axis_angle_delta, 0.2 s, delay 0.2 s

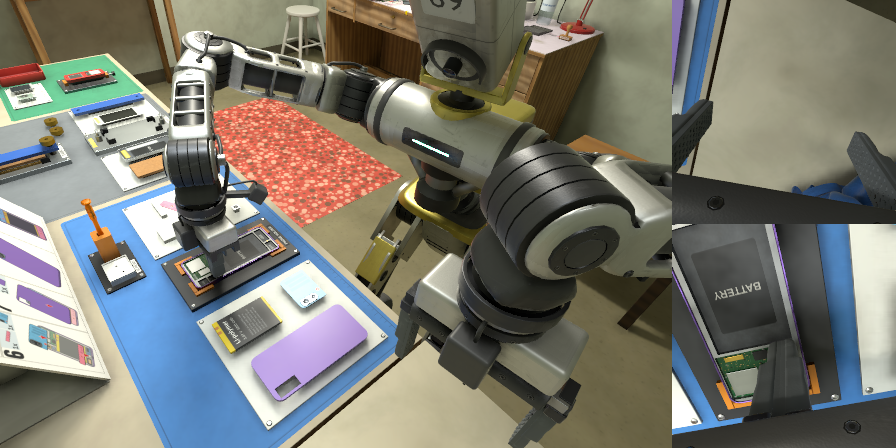R 460 -161 22, 0 0 -100, 13 99 0, 0. L 449 250 177, 0 0 -100, 0 100 0, 110. Base. Camera 662 275 523, -56 -49 -66, -68 73 4

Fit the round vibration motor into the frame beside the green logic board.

right position: -1.4 -1.6 1.5; rotation: 0.88 -0.45 0.13 0.2; gripper: 1.5
left position: 0.1 0.0 0.0; rotation: 0.10 1.00 -0.01 0.1
base: 0.0 0.0 0.0
